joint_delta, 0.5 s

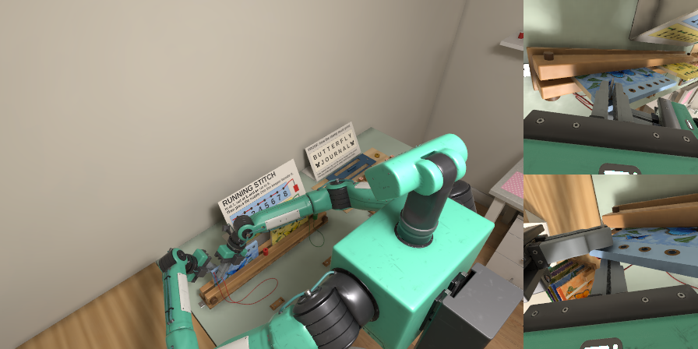R joints 60 -1 -84 69 -105 50 -116, 562 249 141, 0 61 -79, 1 -79 -61, 3. L joints 36 44 -42 85 90 -75 20, 603 256 141, 0 -62 -79, 0 -79 62, 8. Torso joints 787. Base. Camera -138 554 1279, 60 -45 -66, -63 -77 -5

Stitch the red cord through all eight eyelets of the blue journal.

R500501500502499501502515 L500499500499500500500492 B500500500
